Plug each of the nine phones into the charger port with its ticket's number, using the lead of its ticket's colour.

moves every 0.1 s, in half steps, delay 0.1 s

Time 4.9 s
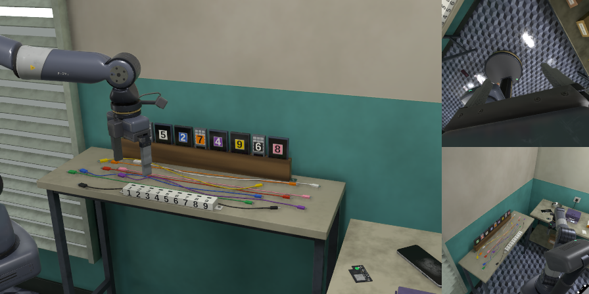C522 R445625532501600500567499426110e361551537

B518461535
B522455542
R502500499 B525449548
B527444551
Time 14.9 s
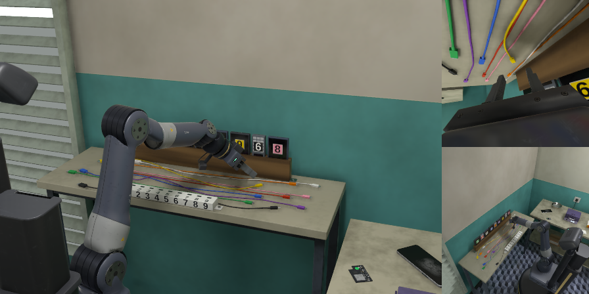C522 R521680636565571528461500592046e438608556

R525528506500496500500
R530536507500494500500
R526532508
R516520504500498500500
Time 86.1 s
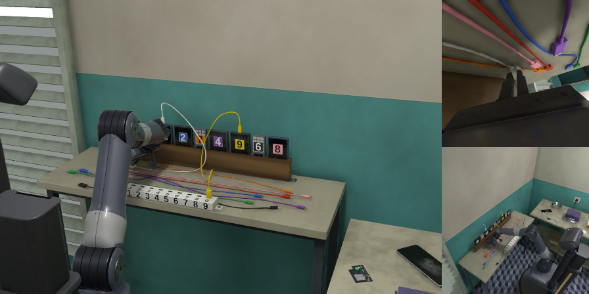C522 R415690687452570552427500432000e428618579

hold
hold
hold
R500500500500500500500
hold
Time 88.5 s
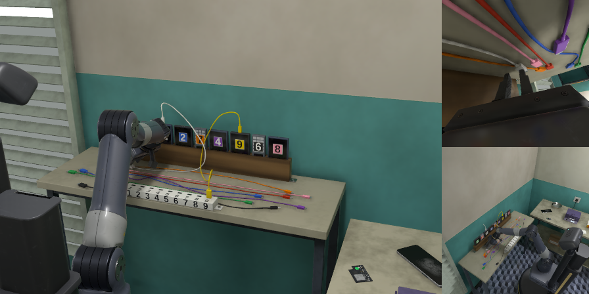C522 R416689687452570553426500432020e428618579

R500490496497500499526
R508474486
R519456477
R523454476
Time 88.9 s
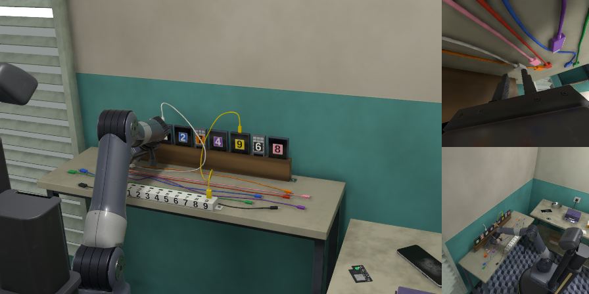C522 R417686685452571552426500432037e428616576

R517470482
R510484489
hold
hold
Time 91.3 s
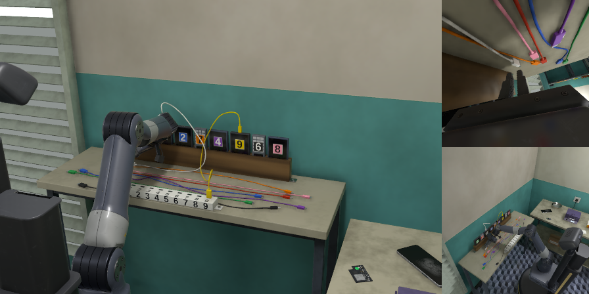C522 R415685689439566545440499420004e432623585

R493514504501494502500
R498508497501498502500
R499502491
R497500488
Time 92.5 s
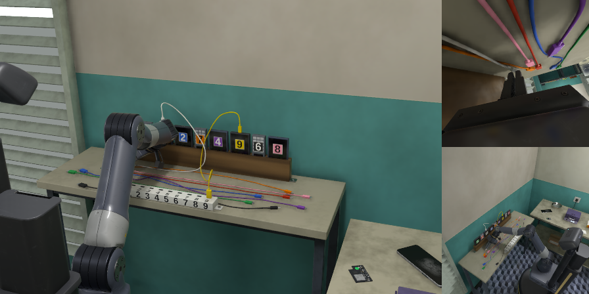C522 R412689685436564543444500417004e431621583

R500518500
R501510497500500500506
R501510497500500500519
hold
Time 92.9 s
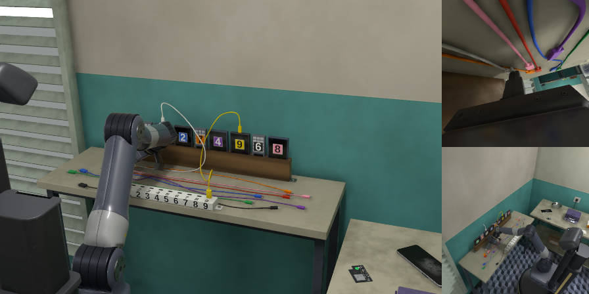C522 R413690685436563543444500417006e431621583

hold
hold
hold
R499508494
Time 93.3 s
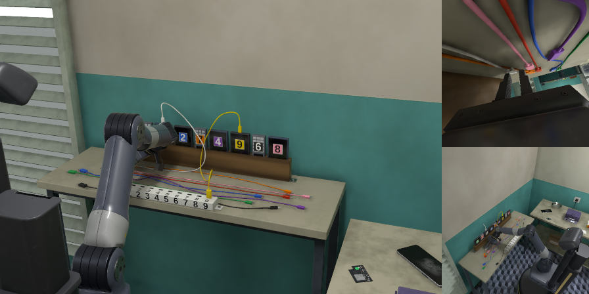C522 R413690685436563544444501417019e431621583

R498508492
R498508497
R500508504
R502508508
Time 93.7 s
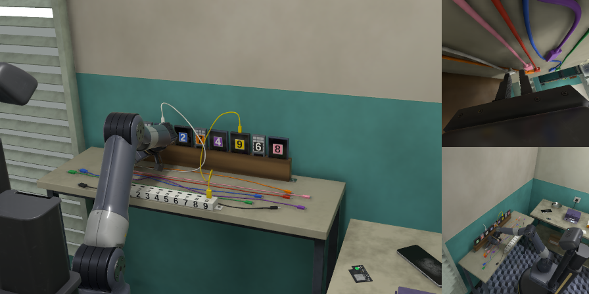C522 R412690684436563544444501417019e431621583

R503508505
R501510497
R499508494497500499481
hold
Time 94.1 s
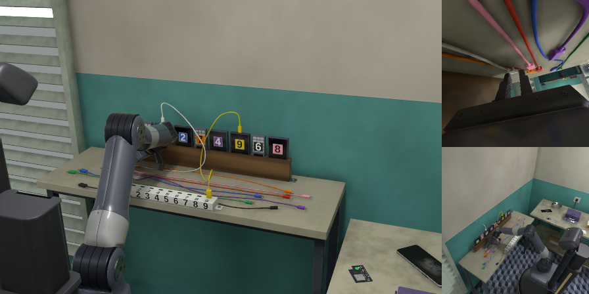C522 R413690685436563544444501417017e431622584

hold
hold
hold
hold
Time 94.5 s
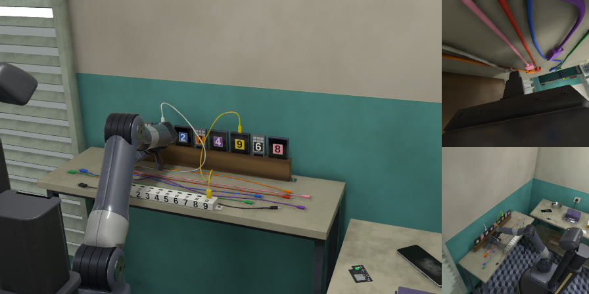C522 R412690685436563543444500417000e431622584

R500500500500500500500
hold
hold
hold
R501498497500500500500
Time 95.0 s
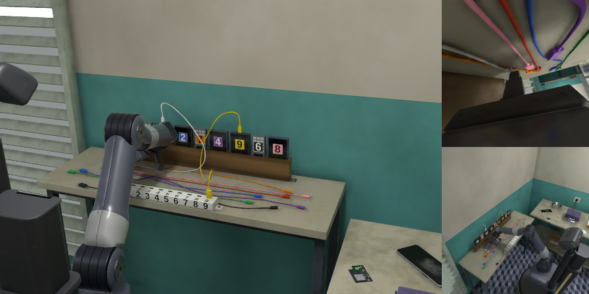C522 R412690685436563543444500417000e431622584

hold
hold
hold
R500500500500500500520
hold
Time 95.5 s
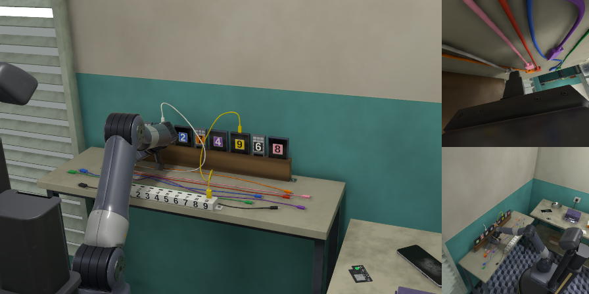C522 R412690685436563543444500417000e431621583

hold
hold
hold
hold
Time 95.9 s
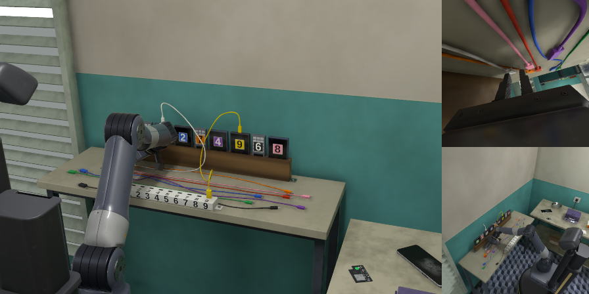C522 R412690685436563543444500417020e431622584

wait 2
R501498497
R501492497499500498500
R504484495499500498526
R516466488
R528452481
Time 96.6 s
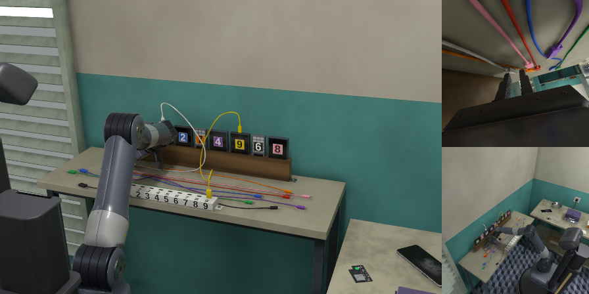C522 R413688684436564543444500417027e431620582

R526458482
R516474488
R507486493
hold
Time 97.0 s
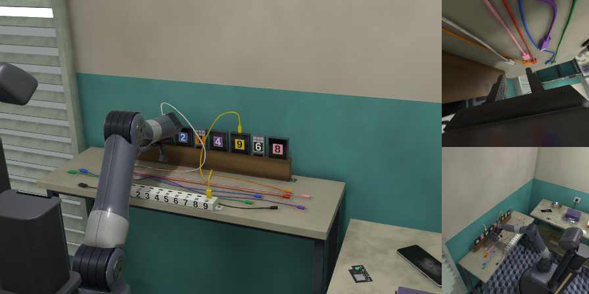C522 R418680681436564543444500417046e432618579

hold
hold
hold
hold
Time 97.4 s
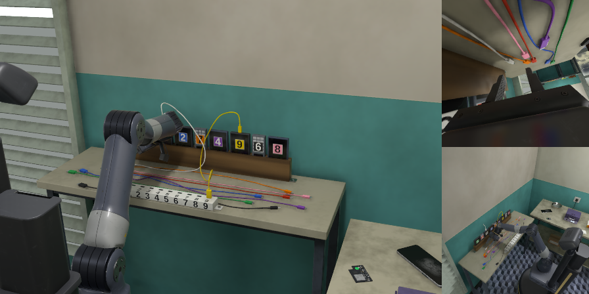C522 R418680681436564543444500417046e432618579

hold
hold
hold
hold
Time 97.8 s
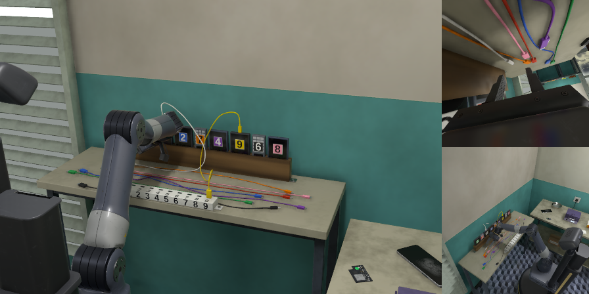C522 R418680681436564543444500417046e432618579

hold
hold
hold
hold
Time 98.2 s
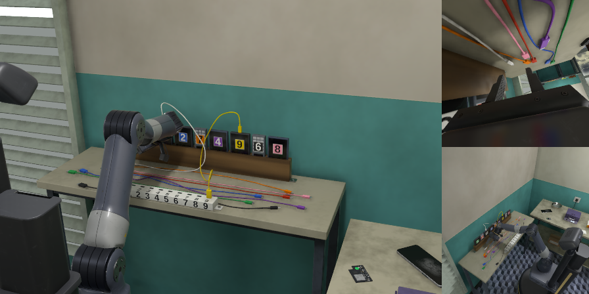C522 R418680681436564543444500417046e432618579

hold
hold
hold
hold
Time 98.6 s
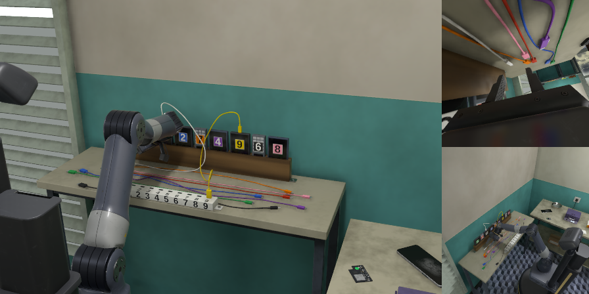C522 R418680681436564543444500417046e432618579

hold
hold
hold
hold
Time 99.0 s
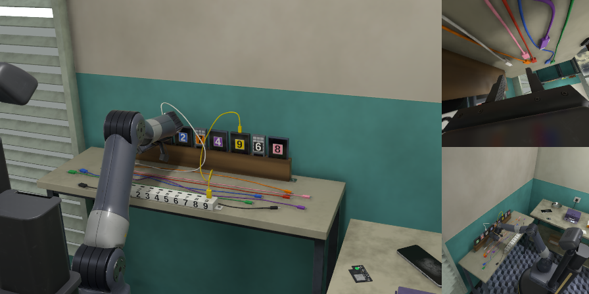C522 R418680681436564543444500417046e432618579

hold
hold
hold
hold
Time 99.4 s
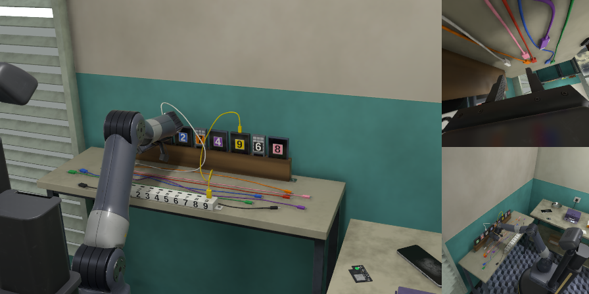C522 R418680681436564543444500417046e432618579

hold
hold
R501498497500500500460
hold
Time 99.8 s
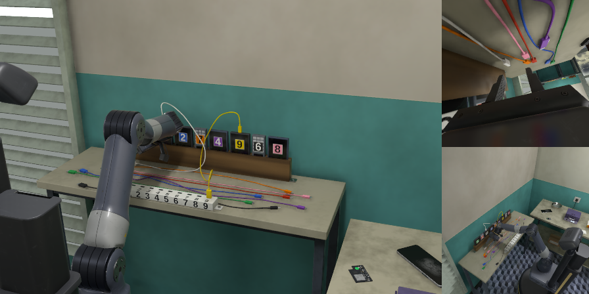C522 R418680681436564543444500417046e432618579

hold
hold
hold
hold
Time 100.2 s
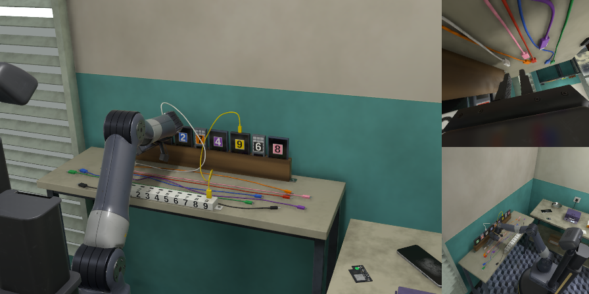C522 R418680681436564543444500417011e432618579

hold
hold
hold
R498502504500502500500
R494508513500504500500
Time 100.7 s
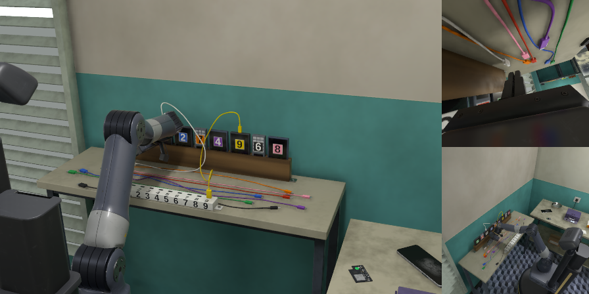C522 R418680681436564543444500417002e432618579

R490516525500506500500
R485522537500508500500
R486522534500506500500
R492520521500504500500
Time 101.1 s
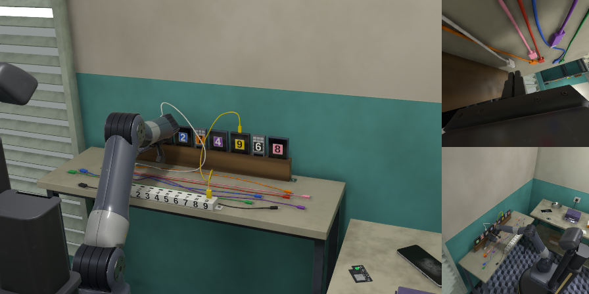C522 R415685689438564546440500420002e431622584

R496514509
R497510499
R499508494
R498504489
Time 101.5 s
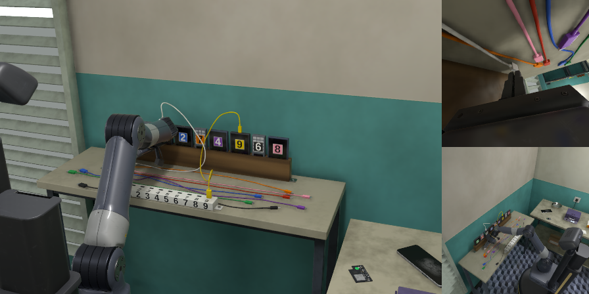C522 R414688690439564546439500421002e431623585

R497504488
R495508489
R495510489
R496514490
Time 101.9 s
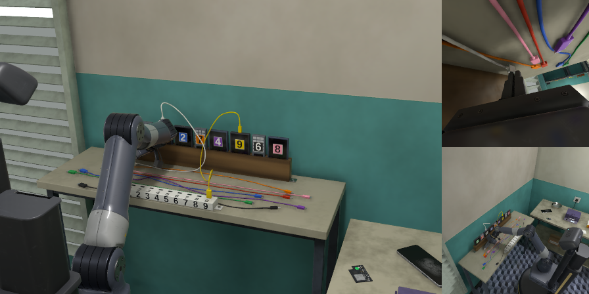C522 R413688688439564547439500421002e431622584

R499516494
R499520494
R499522494
R499522494495500499518
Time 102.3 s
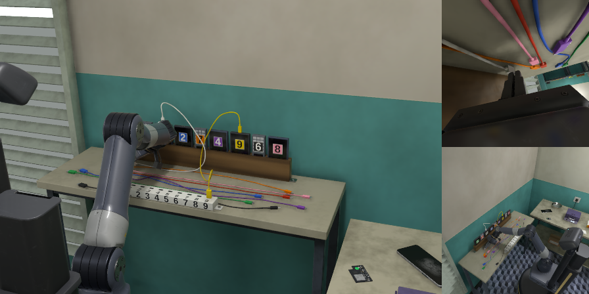C522 R413688688439563548439501421003e431621583

hold
hold
hold
hold
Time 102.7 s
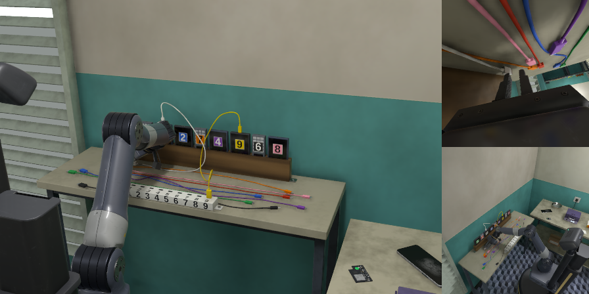C522 R412688687438563547440501420019e430621583

R504524500
R502524496
R504524500
R508522505
R510522508
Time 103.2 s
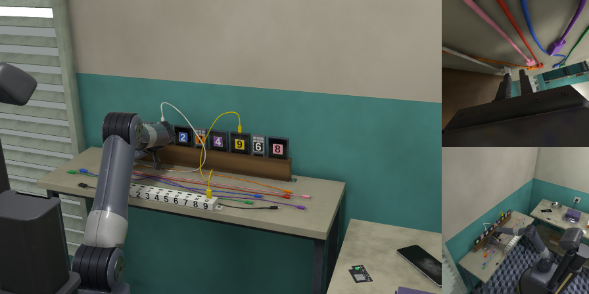C522 R412688686438562548440501420019e430621583

R509522511
R506524506
R504524500496502498481
R503524498
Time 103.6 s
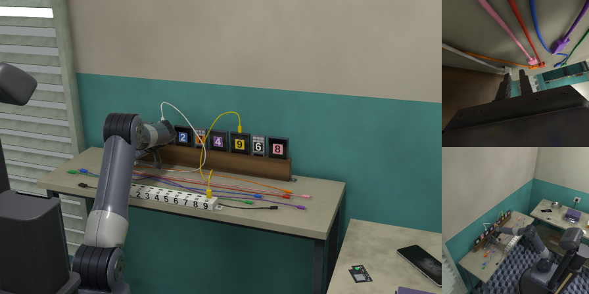C522 R413688687438563547440501420019e431621583

hold
hold
hold
hold
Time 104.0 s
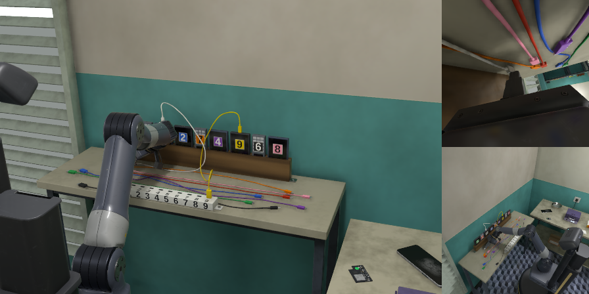C522 R414688687439562549439502421000e431621583

hold
hold
hold
hold
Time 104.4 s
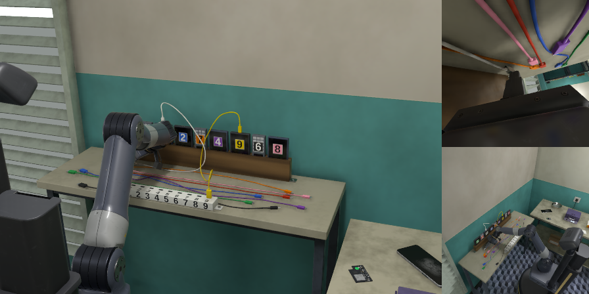C522 R413688687439562548439502421000e431621583

hold
R497510499
R499498498495498496536
R507488496501490490500
